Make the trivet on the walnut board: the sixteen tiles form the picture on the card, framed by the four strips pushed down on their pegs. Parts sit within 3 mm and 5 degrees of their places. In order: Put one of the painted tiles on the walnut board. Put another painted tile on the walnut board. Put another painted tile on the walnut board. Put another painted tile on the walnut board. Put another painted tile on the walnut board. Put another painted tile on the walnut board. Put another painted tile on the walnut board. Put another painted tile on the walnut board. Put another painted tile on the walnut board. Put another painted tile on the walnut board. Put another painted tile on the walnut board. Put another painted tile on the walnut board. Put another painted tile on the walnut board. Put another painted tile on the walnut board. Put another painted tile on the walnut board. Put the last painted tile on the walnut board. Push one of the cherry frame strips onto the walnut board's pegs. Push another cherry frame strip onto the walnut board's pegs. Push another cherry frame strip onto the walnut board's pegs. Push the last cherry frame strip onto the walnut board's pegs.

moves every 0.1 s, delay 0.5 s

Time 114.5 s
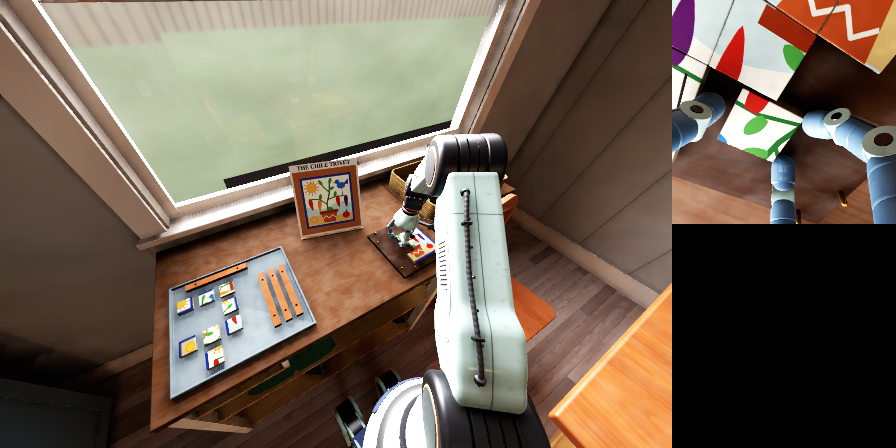C546 R565669395497600499414496450051t500447646i521511647m479512647e552548333

R500499499508501484500
R502497501509500484500
R505498502507500487500
R508499503504500493500
R509500504
R508500504
R505500502
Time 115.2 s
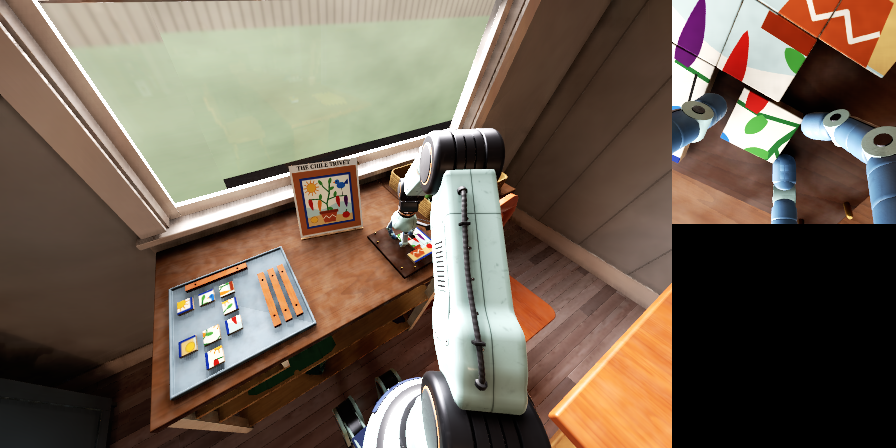C546 R566668395513599507414515451049t500448646i520511646m480512647e548544330

R502500501
hold
hold
R499497500
R498492499
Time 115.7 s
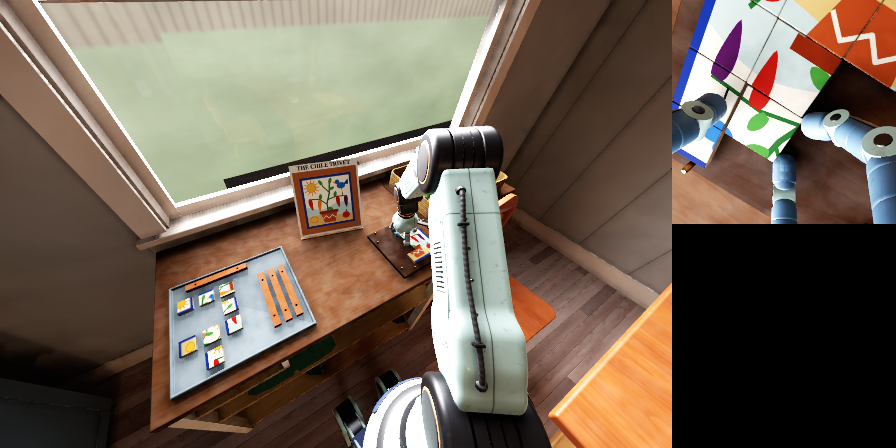C546 R570668397519598511415522451049t500448646i520511646m480512647e547544330

R498484499
R498480499
R495485497500499500500
R489494495499497500500
R477498492498494500500
R466499488497491500500
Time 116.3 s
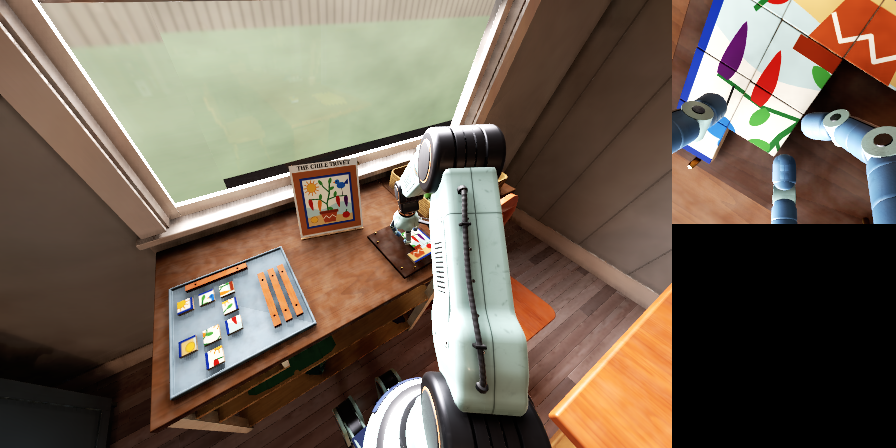C546 R569664397519598511416522451049t500448646i520511646m480512647e547542329

R453499482497487500500
R442498479496484500500
R438499477495483501500
R440499478496484501500
R439500478496484501500
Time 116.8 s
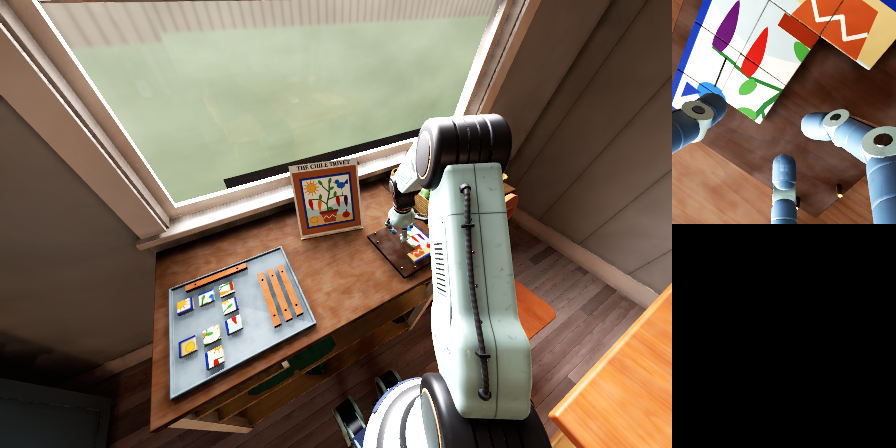C546 R560660393519598510420521444049t500448646i520511646m480512647e542537325

R438500477496483502500
R439501477496483502500
R439501477496483501500
R438501478496483501500
R439501478496484502500
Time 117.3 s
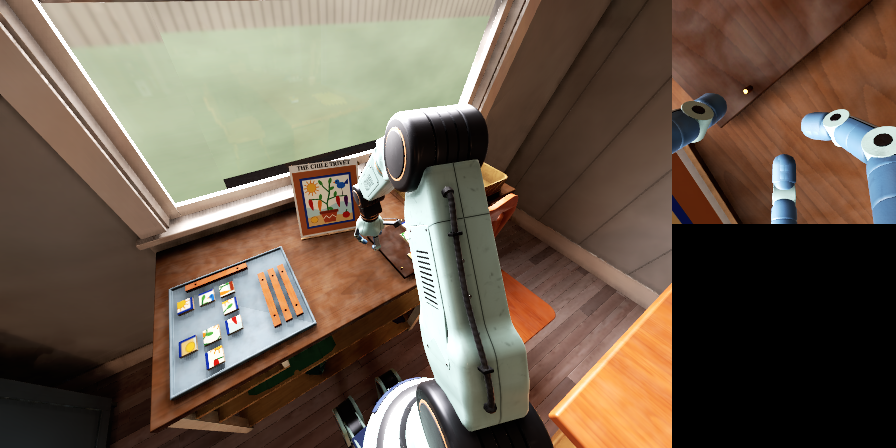C546 R530659383516598509439517423049t500448646i520511646m480512647e531533320

R438502477496483502500
R439503477496483502500
R440502478497483503500
R439502478497483503500
R439503478497484502500
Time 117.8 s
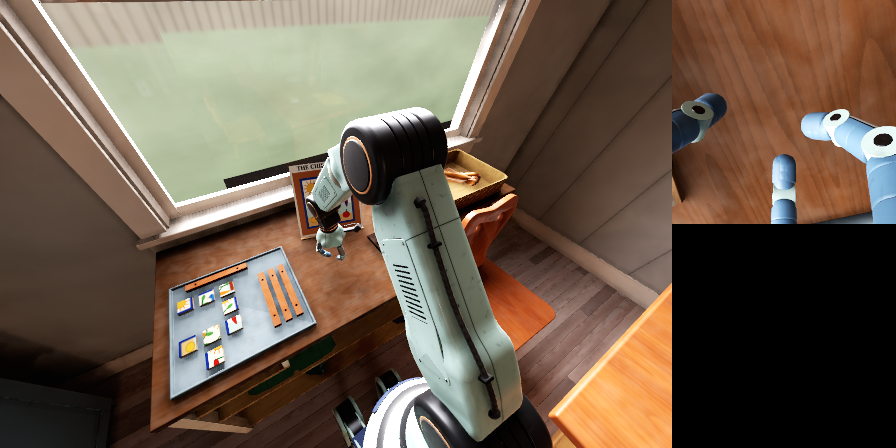C546 R496660370512599507467510406049t500448646i520511646m480512647e517533314

R439504478497483502500
R439504477498483503500
R438504477498483503500
R438505477498483503500
R441505479498484503500
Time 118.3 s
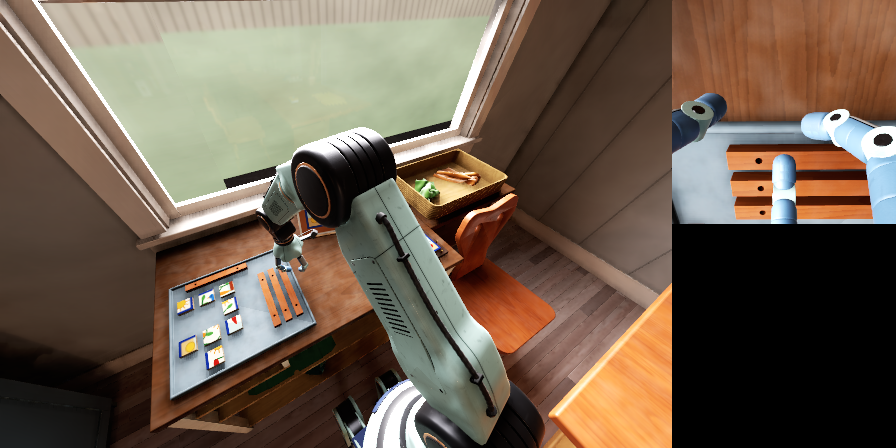C546 R462661358507600504498504400049t500448646i520511646m480512647e502537310

R451504482499486502500
R462504486499489502500
R472503490499492502500
R481502494499495502500
R489502496
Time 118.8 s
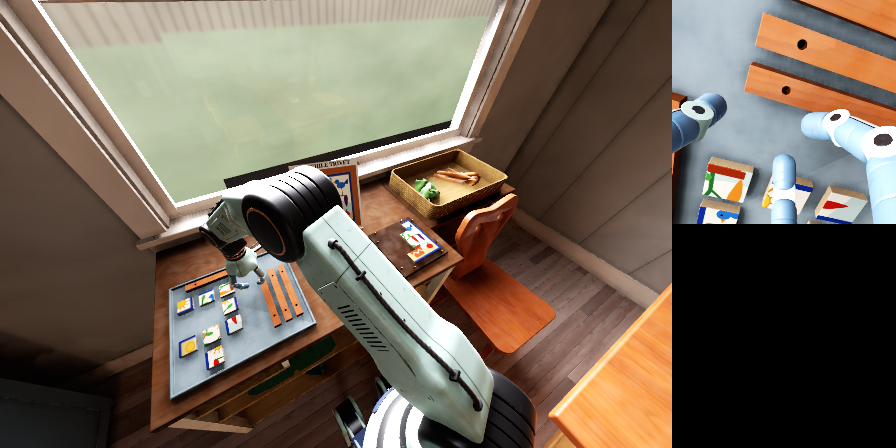C546 R428663346503600501530500405049t500448646i520511646m480512647e486548305

R495502498500499501500
hold
hold
hold
R500505501
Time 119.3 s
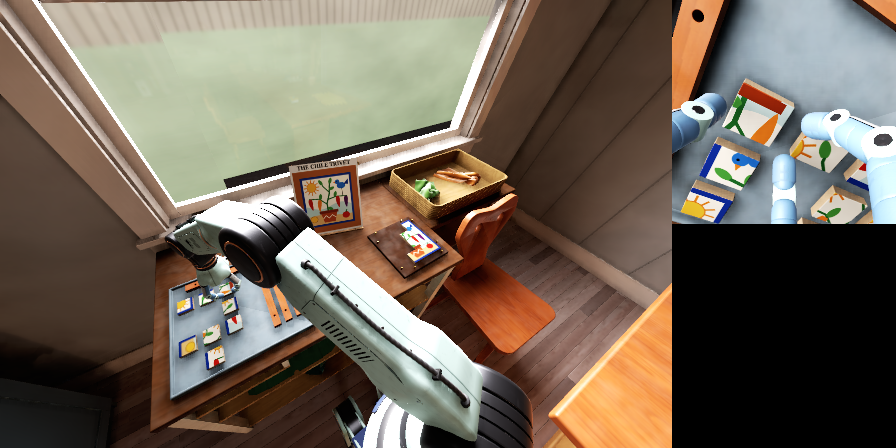C546 R410665339501600500546499411049t500448646i520511646m480512647e476559302

R499511501
R499512500
R500510500
R501507500
R500505500
hold
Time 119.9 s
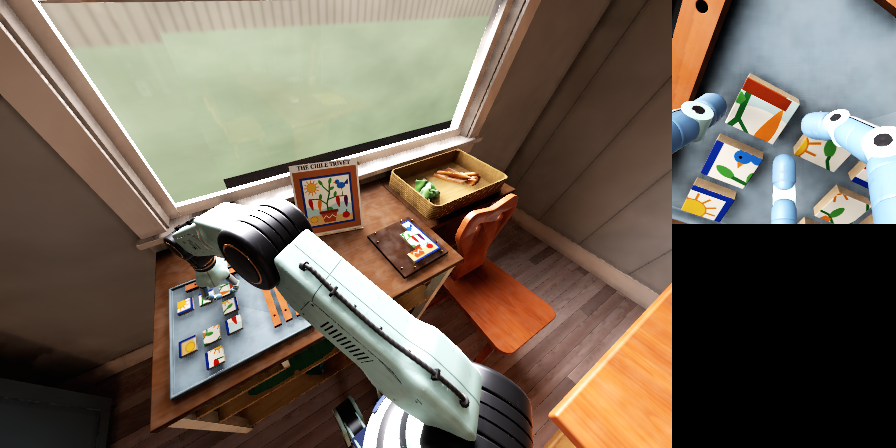C546 R410666339500600500546500411049t500448646i520511646m480512647e475560302

hold
hold
Rt500506500i498499500m502499500
hold
Rt500506500
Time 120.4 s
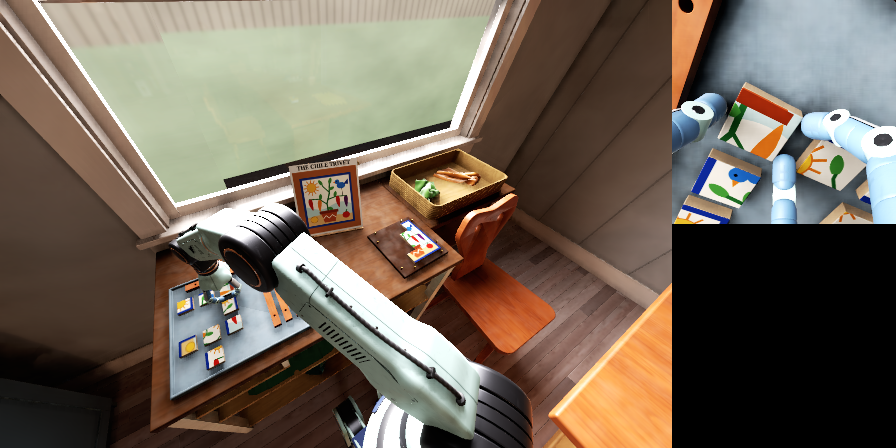C546 R410671339500600500546500411049t500448646i520511646m480512647e474563303

Rt500505500i498499500m502499500
Rt500506499m501498500
hold
Ri499498500m501497500
Rt500504500m500496500
Ri500497500
Ri500496500m500497500
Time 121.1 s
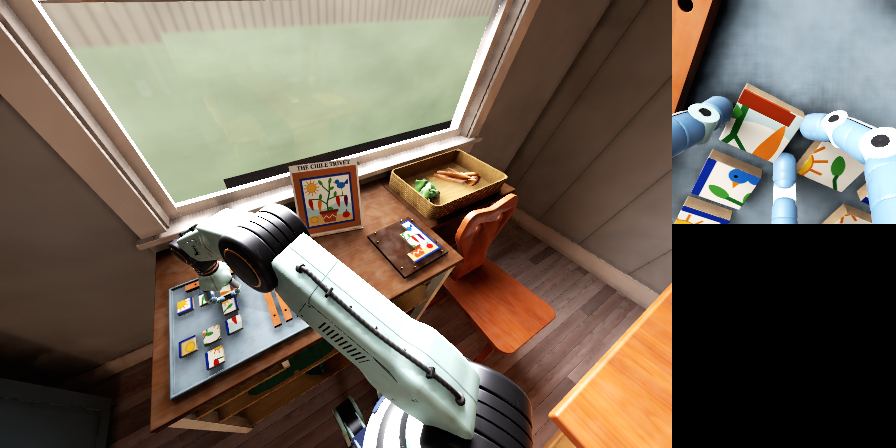C546 R410671339500600500546500411044t500452647i519511647m482511647e474563303

hold
hold
R500495500
R500489500
R500484500i497499500
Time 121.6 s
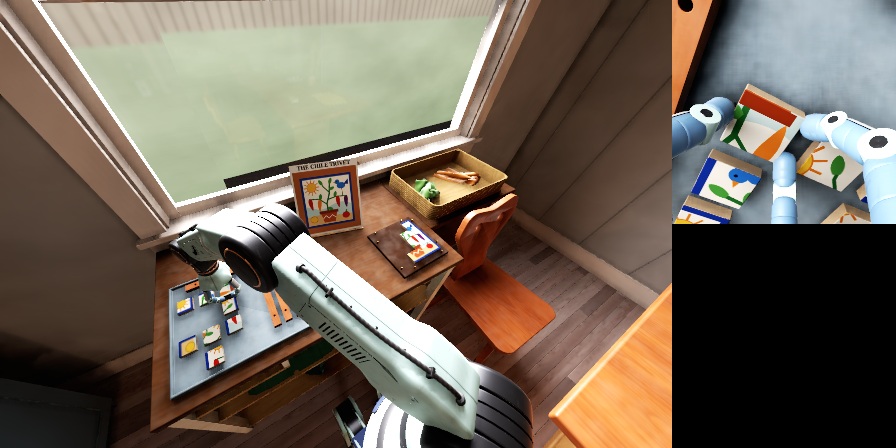C546 R410671339500600500546500411043t500453646i518511647m482511648e474563303

R500484500i498499500
R500490500
Ri498497500
Ri498496499
R500500500i497495499
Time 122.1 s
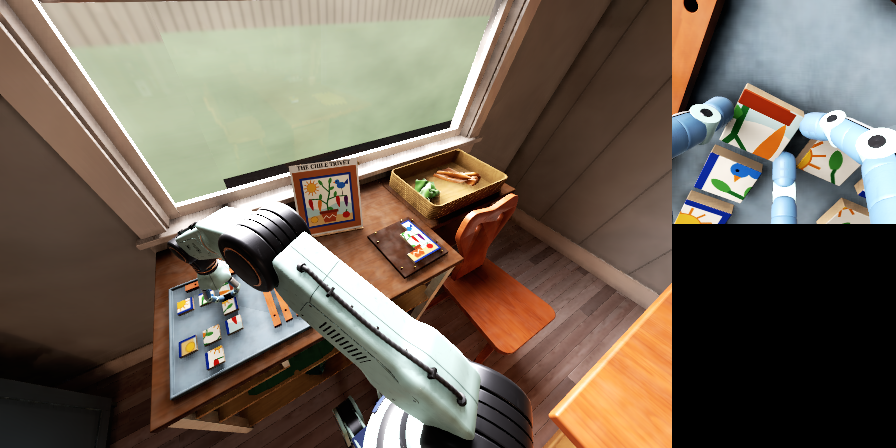C546 R410669339500600500546500411044t500453647i519511648m482511648e475561302

R501500500
R506499501500501500500
R512498504500504500500
R524497507500507500500
R535496510500510500500
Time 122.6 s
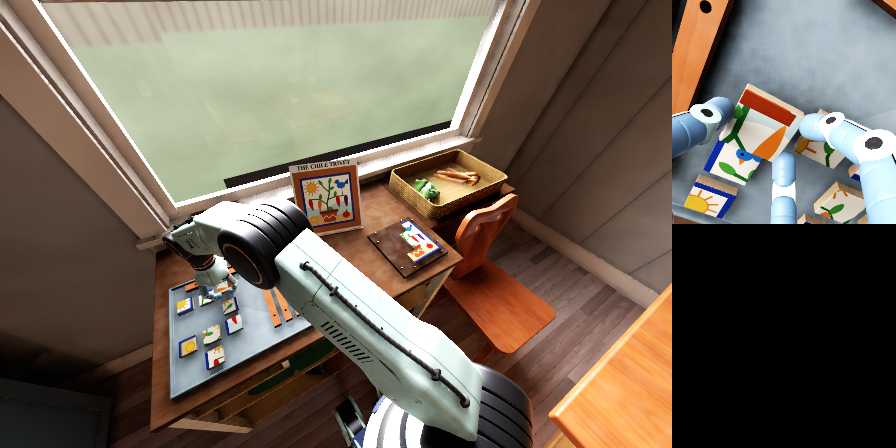C546 R410665339500600500546500411043t500453647i517511648m481511648e476559302

R548496513500514500500
R559496517500517500500
R563496518499518500500
R563496518499518499500
R564496517499518499500
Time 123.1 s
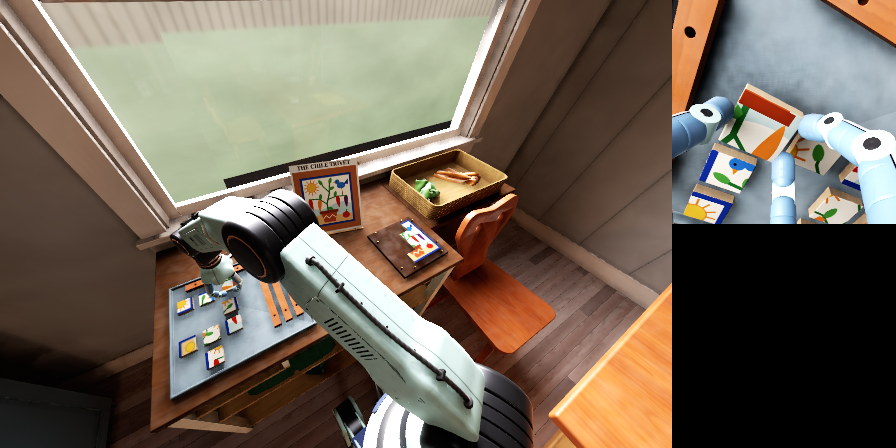C546 R418664342500600500539500408043t500453647i517511649m481510648e481552303

R565497518499518499500
R563498518499518499500
R562498518500518499500
R564499518500519499500
R563499517499518499500
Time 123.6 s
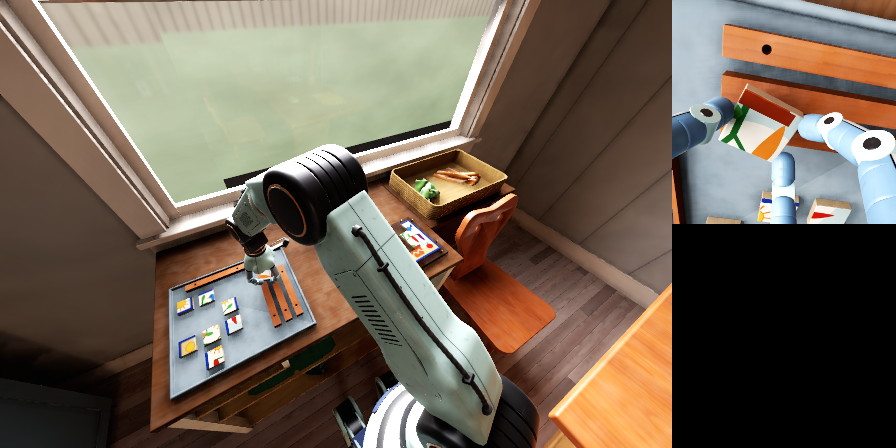C546 R446662349499600499511499401043t500453647i517511649m481510648e495540307

R563499518499518499500
R562500518499518499500
R563500518499518499500
R563500518500518499500
R564501518500518499500
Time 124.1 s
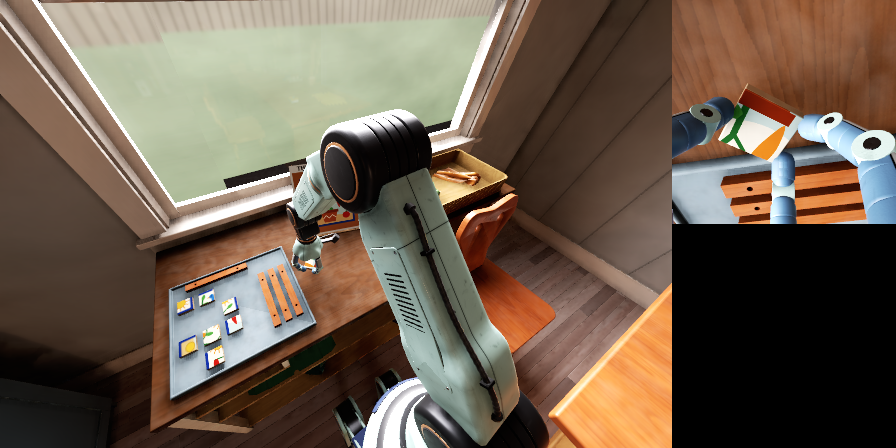C546 R486661360499600498472498404043t500453647i517511649m481510648e516531312

R563502518499518499500
R563502518499518499500
R562502517499518499500
R553502515500515498500
R542503512500512498500
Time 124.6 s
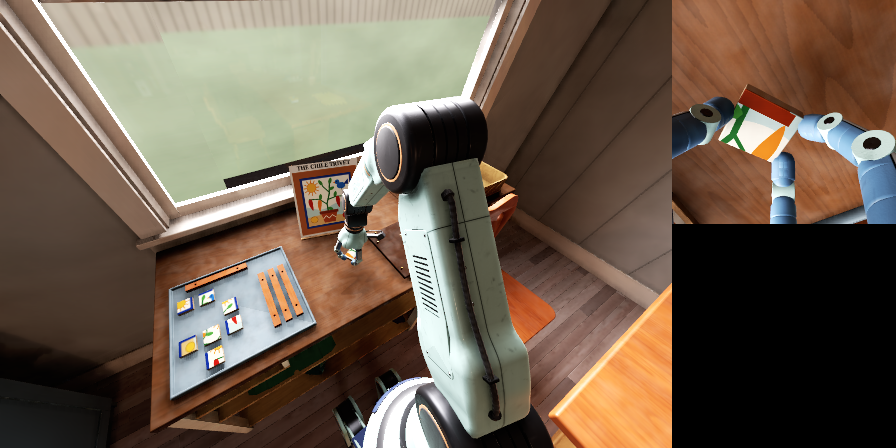C546 R517660368498600497443497418043t500453647i517511649m481510648e528530316

R528502508500508499500
R519501505500505499500
R512501504500503499500
R505501502
hold
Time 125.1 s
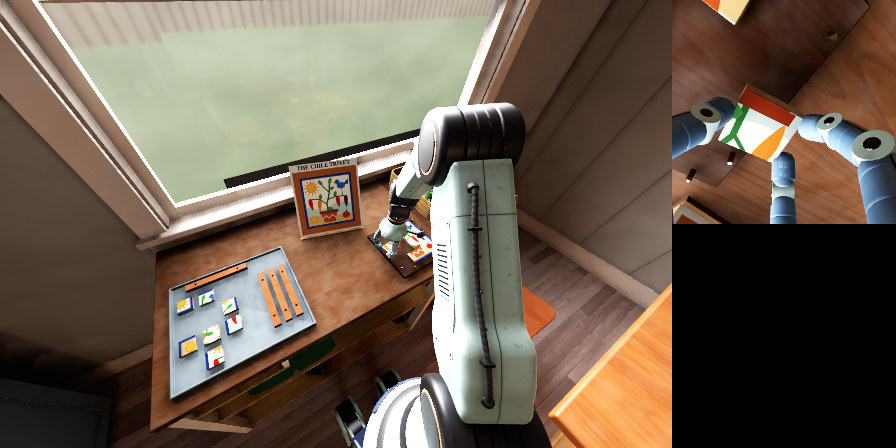C546 R550662377498600496420496440043t500453647i517511649m481510648e544534322

R500500500
R500500500500501500500
hold
hold
R500505499501500500500
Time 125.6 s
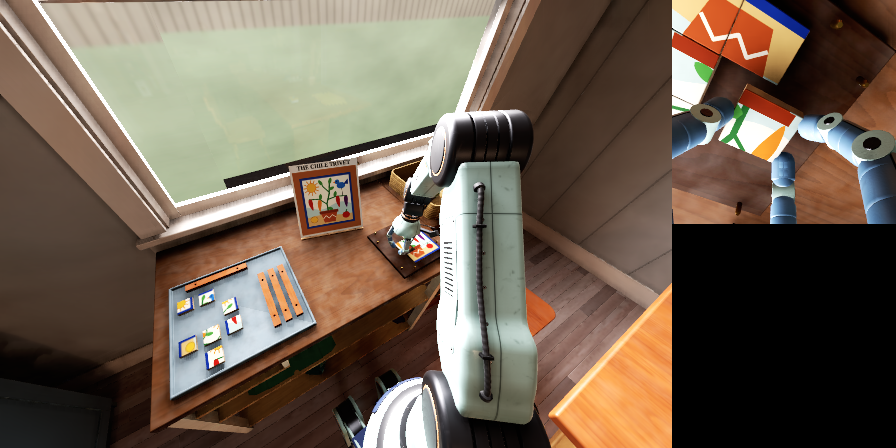C546 R561662380498600496414496448043t500453647i517511649m481510648e549536324

R501510499
R501511499
R500510500
R500507499
R500505499
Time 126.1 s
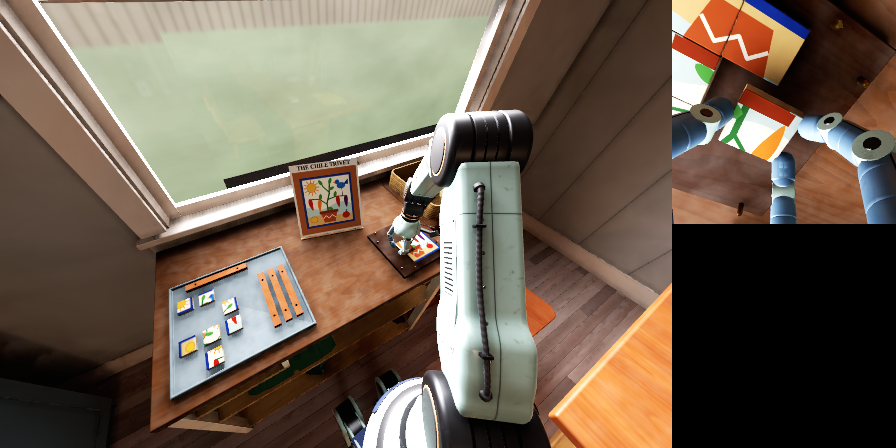C546 R561662380498600496414496449043t500453647i517511649m481510648e549536324

hold
R500501500
hold
hold
hold
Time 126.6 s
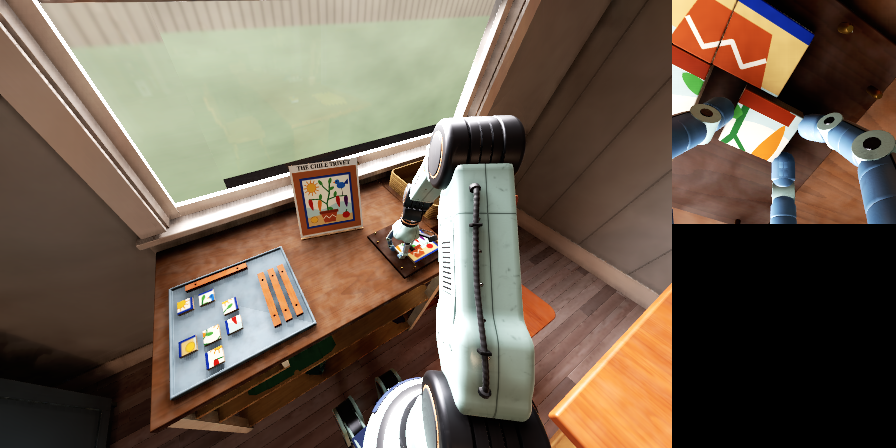C546 R561668379498600497414497449043t500453647i517511649m481510648e549539326

Rt500493500i502500500m499502500
Ri503499500
Rt500493500
Ri502500500m498501500
Rt500500499i501502500
Rt500502500i501502500
Rm500500499
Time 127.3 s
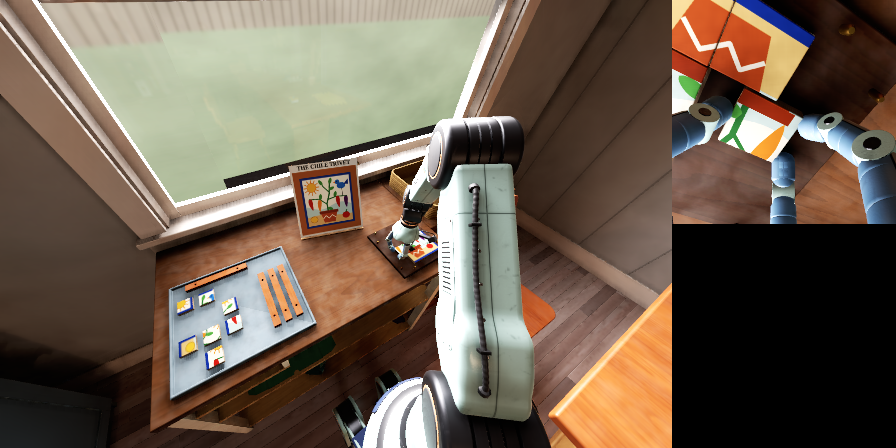C546 R561668379498600497414497449045t500450647i517510649m481511648e549539326

Ri502501499
hold
Rm501499499
Ri499500499
hold
R500500500501500499500
R500500499505501493500
R501500499509502487500
R503499501510501485500
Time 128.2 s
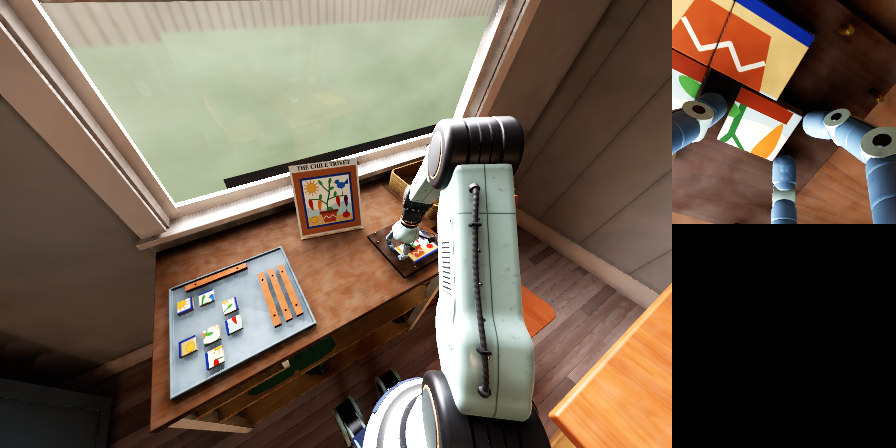C546 R561668379498600497414497449051t500447647i521512647m480512647e549539326

R505498503508500487500
R507499504505500493500
R508500504
R508500503
R505500502
R502500501
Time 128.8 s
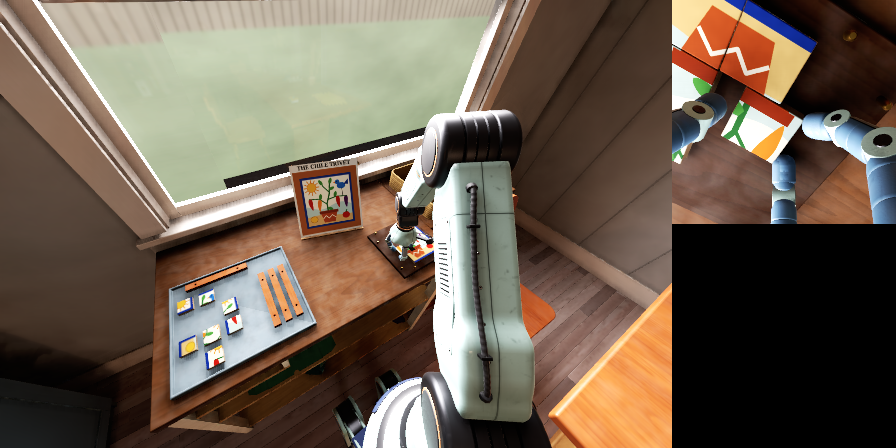C546 R562668379513599507414515451050t500448647i520512647m480511647e545536324

hold
hold
R499497500
R498492499
R499484499
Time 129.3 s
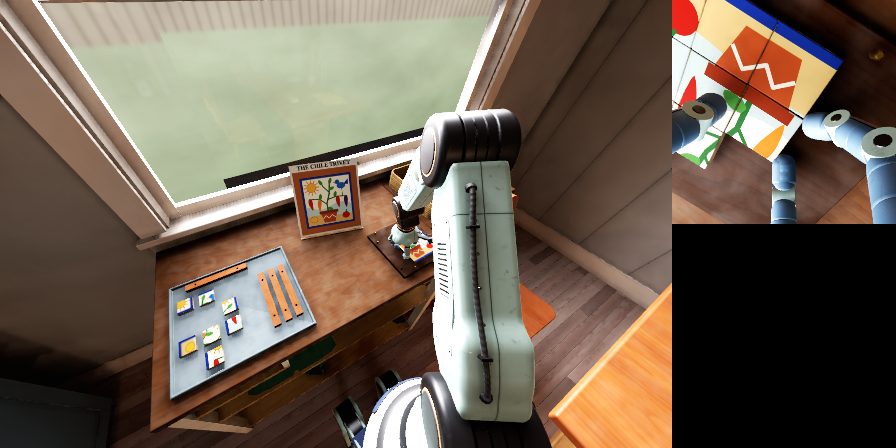C546 R566668381519597512415522452050t500448647i520512647m480511647e545536324

R499480499
R495486497
R489494494499500500500
R478499490
R468499485499500501500
R456499478499500502500
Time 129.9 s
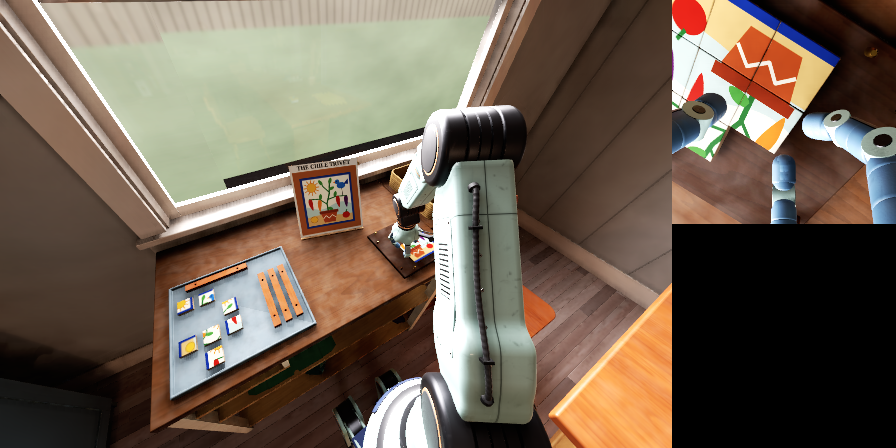C546 R565664381519597512415523452050t500448647i520512647m480511647e544533322

R446498474499501502500
R442499472499501502500
R442499472499500503500
R443500472498500503500
R442500471
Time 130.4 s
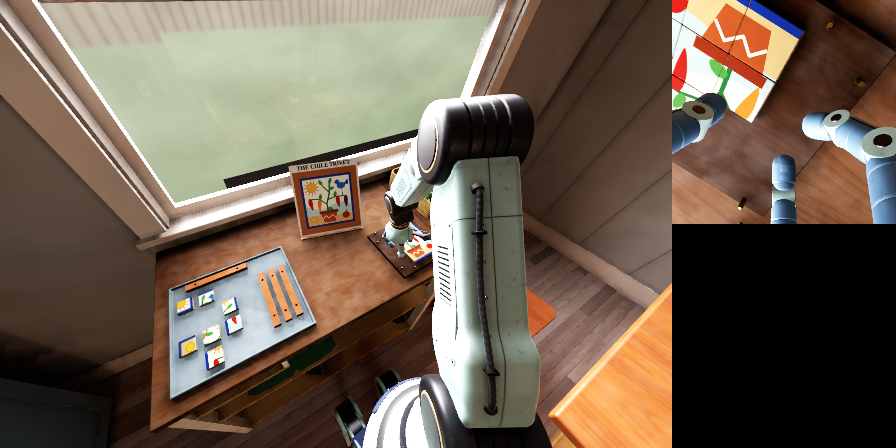C546 R556660377519598511415522451050t500448647i520512647m480511647e540529317

R442501471498500502500
R443500472498501503500
R443501473498501503500
R442501472499500503500
R442501472499500503500
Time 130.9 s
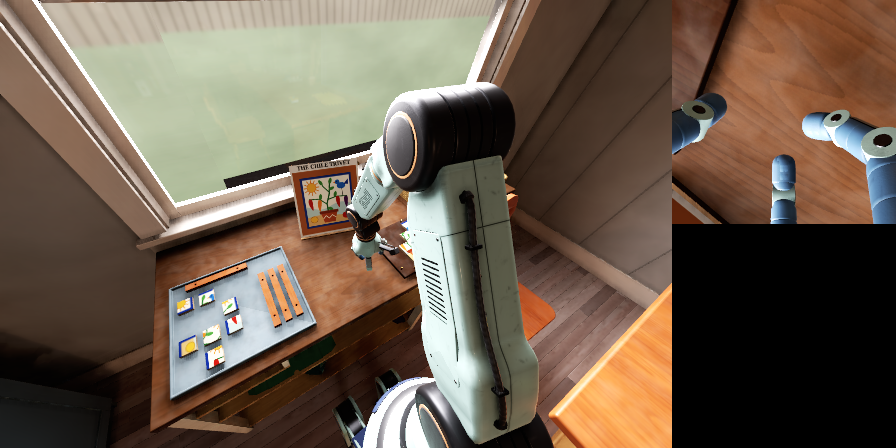C546 R525659362516598509414518452050t500448647i520512647m480511647e527525309

R443501472498501503500
R443502472498501503500
R442503472498500503500
R442503472498500503500
R442502472498500503500
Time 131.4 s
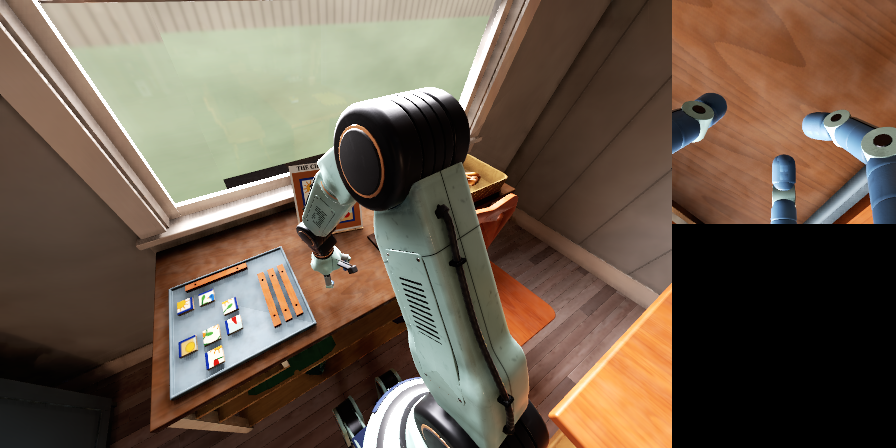C546 R493660346513599507413515452050t500448647i520512647m480511647e514525303

R442503472498500503500
R442503472
R442503472499501503500
R442503472498501503500
R443504472498500503500
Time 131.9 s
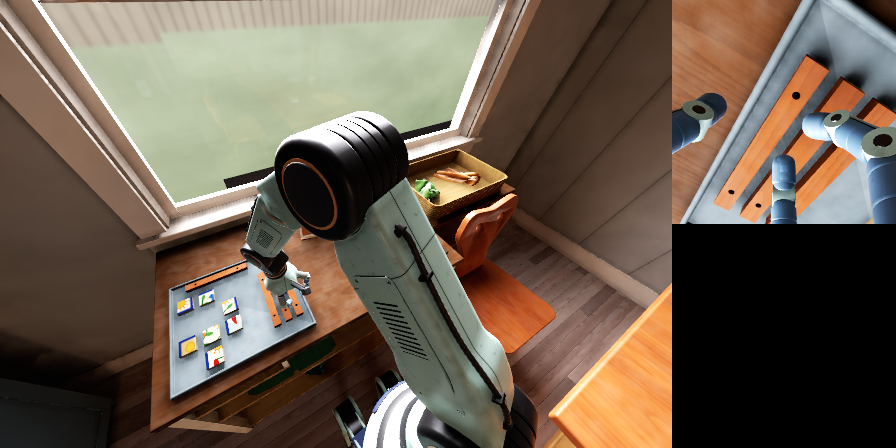C546 R462660331509599505412510453050t500448647i520512647m480511647e500529297

R442504472499500503500
R441504472499500503500
R444505472499501503500
R452505476499501503500
R462504481
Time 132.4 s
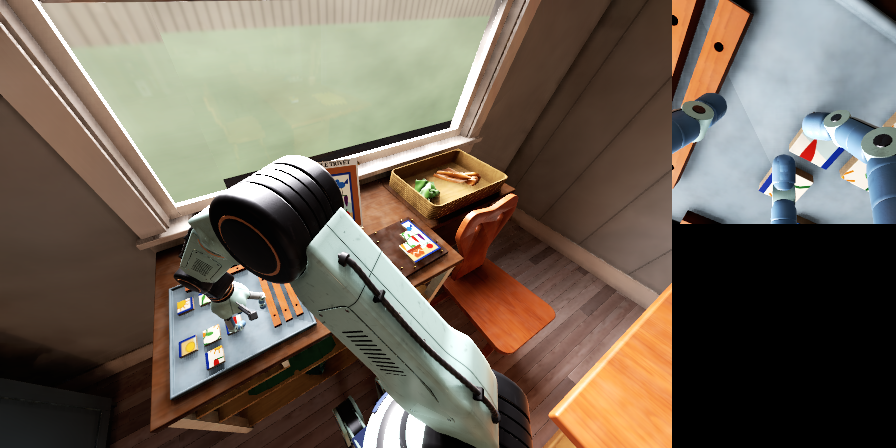C546 R430662316506600503412506453050t500448647i520512647m480511647e484538291

R474502488499500502500
R482502492
R490502496
R495501498
R498500499
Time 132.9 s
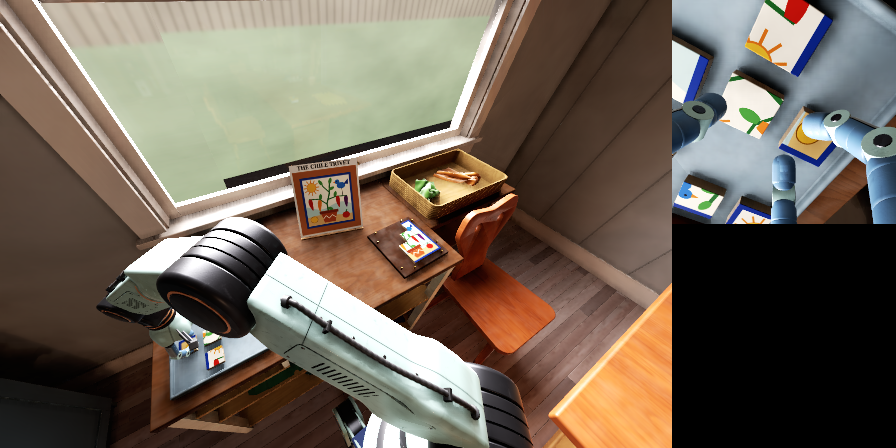C546 R399664301502600501411502454050t500448647i520512647m480511647e469553283

hold
hold
hold
R500506501
R500512501
